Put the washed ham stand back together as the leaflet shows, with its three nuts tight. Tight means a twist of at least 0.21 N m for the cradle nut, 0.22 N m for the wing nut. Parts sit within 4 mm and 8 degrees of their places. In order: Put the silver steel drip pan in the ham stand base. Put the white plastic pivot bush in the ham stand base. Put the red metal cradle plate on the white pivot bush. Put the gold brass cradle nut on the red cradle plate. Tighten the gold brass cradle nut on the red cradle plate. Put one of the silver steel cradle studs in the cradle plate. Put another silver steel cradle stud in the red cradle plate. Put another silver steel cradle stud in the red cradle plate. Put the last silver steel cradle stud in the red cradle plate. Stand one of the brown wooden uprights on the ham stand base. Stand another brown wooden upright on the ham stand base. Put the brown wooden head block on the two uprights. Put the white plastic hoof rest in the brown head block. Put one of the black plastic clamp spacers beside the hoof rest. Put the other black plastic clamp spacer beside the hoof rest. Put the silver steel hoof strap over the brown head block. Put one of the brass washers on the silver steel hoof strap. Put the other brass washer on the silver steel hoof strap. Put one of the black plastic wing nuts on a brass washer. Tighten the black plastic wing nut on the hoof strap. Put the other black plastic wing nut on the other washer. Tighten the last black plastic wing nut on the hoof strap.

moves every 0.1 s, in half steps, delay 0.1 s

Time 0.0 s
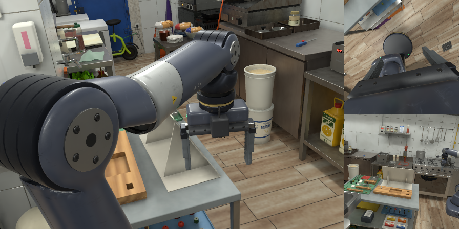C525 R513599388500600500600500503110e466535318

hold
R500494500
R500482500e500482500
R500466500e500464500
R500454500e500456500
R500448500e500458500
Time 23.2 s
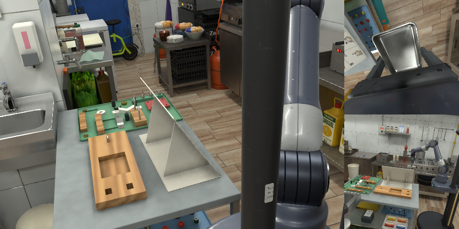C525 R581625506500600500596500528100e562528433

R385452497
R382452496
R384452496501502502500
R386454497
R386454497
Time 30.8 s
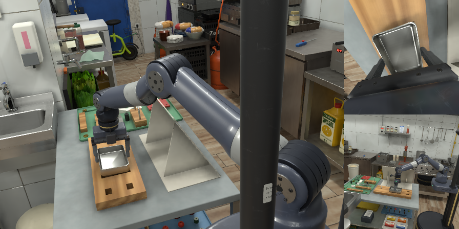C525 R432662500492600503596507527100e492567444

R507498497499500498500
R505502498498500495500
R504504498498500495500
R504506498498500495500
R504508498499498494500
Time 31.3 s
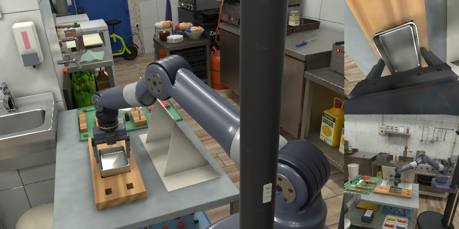C525 R433662500495600501596505527100e491568444

R502510499499498494500
R502506499498500495500
R500506500
R501508502
R500508500
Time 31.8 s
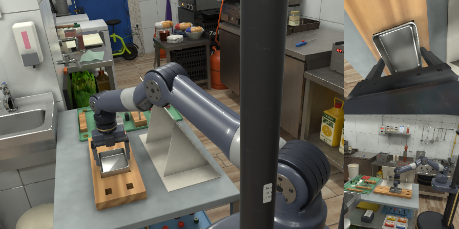C525 R433665500499600500596501527100e489573445

R502508499
R502506499
R502506499
R502504499
R502504499
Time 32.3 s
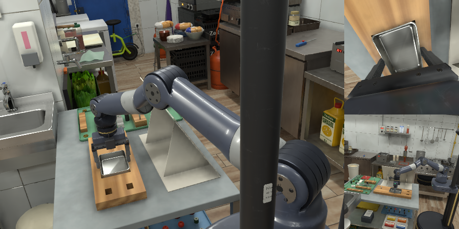C525 R433668500499600500596501527100e489575445

hold
hold
R502498499500500500500
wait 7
R502498499500500500514
hold
hold
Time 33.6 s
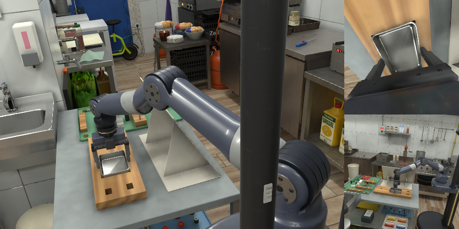C525 R433668500500600500596500527100e489576445

hold
R504496498
R503488497
R501480497
R501474497
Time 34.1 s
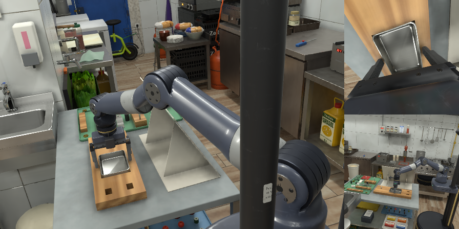C525 R433666500500600500596500527110e489575445

R504474498
R504482498
hold
hold
hold
R502488499
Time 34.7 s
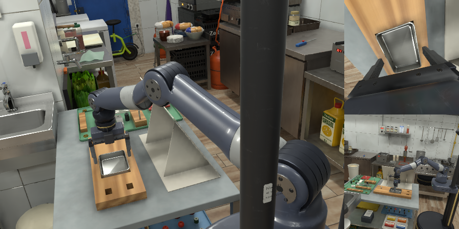C525 R433662500500600500596500527110e489573445

R502474499
R504454498
R504436498
R504422498
R504416498
